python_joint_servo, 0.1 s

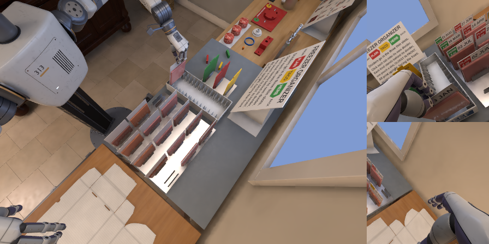R joints 107 78 -61 109 -91 100 -151, 450 -401 465, 0 0 -100, 100 0 0, 96, tips 15 -12 123, 21 106 124, 4 106 125, -13 107 122, -28 104 102. L joints 44 88 -48 120 79 -46 19, 486 348 196, 4 -11 -99, -95 29 -7, 0, tips 15 -41 123, 24 -51 126, 7 -51 124, -10 -43 56, -22 -42 51. Torso joints 710. Base. Camera 730 -209 906, -12 33 -94, 93 37 1
right.servo_j([1.865, 1.361, -1.067, 1.895, -1.588, 1.745, -2.627])
right.gripper.move(0.096)
right.move_thumb(0.015, -0.012, 0.123)
right.move_index(0.021, 0.106, 0.124)
right.move_middle(0.004, 0.106, 0.125)
right.move_ring(-0.013, 0.107, 0.122)
right.move_little(-0.028, 0.104, 0.102)
left.servo_j([0.768, 1.529, -0.843, 2.089, 1.379, -0.807, 0.340])
left.gripper.move(0.000)
left.move_thumb(0.015, -0.041, 0.123)
left.move_index(0.024, -0.051, 0.126)
left.move_middle(0.007, -0.051, 0.124)
left.move_ring(-0.010, -0.043, 0.056)
left.move_little(-0.022, -0.042, 0.051)
torso.move(0.710)
base.move(0.000, 0.000, 0.000)

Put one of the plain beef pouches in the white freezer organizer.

right.servo_j([1.865, 1.362, -1.068, 1.895, -1.588, 1.744, -2.628])
left.servo_j([0.743, 1.502, -0.865, 2.160, 1.159, -0.824, 0.472])
left.move_thumb(0.022, -0.083, 0.096)
left.move_index(0.017, -0.028, 0.113)
left.move_middle(0.004, -0.032, 0.112)
left.move_ring(-0.010, -0.042, 0.056)
left.move_little(-0.021, -0.042, 0.051)
